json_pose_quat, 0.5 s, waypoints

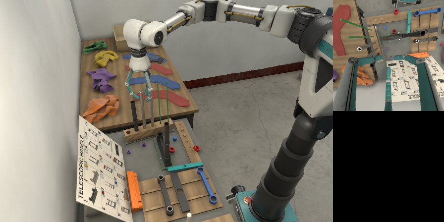R 642 -229 335, 0 1 -100, 48 88 1, 38, tips 0 -26 199, 22 12 199, -22 12 199. Base. Camera 610 594 951, -6 -76 -65, -100 10 -2
{"arm": {"position": [0.642, -0.229, 0.335], "rotation": [0.002, -0.246, -0.969, -0.003], "gripper": 0.038, "thumb": [0.000, -0.026, 0.199], "index": [0.022, 0.012, 0.199], "middle": [-0.022, 0.012, 0.199]}, "base": [0.000, 0.000, 0.000]}

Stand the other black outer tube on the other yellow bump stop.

{"arm": {"position": [0.701, -0.308, 0.314], "rotation": [-0.003, -0.246, -0.969, 0.003], "index": [0.021, 0.012, 0.199]}}
